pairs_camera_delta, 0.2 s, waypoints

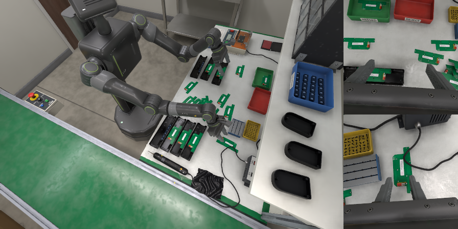R 286 122 851, 53 65 54, -54 75 -38, 36. L 330 -291 950, 52 60 60, -44 80 -42, 110. Camera 1623, -6 -48 -87

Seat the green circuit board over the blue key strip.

R: position x=+0 y=+2 z=+4 | L: position x=+0 y=+0 z=+1
